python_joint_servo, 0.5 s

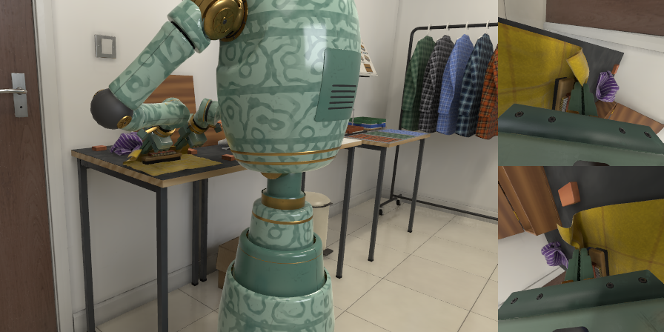R joints 53 13 -93 99 29 -104 35, 471 4 849, 76 1 -65, -65 -1 -76, 2. L joints 36 38 -72 115 17 -88 14, 471 147 850, 76 0 -65, 65 0 76, 2. Torso joints 359. Base. Camera -625 868 1094, 64 -73 -22, -75 -67 4
right.servo_j([0.931, 0.222, -1.620, 1.724, 0.512, -1.807, 0.610])
right.gripper.move(0.002)
left.servo_j([0.624, 0.655, -1.252, 2.006, 0.301, -1.541, 0.237])
left.gripper.move(0.002)
torso.move(0.359)
base.move(0.000, 0.000, 0.000)

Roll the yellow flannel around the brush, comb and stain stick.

right.servo_j([0.915, 0.220, -1.632, 1.728, 0.474, -1.828, 0.633])
right.gripper.move(0.003)
left.servo_j([0.605, 0.661, -1.263, 2.013, 0.239, -1.531, 0.260])
left.gripper.move(0.003)
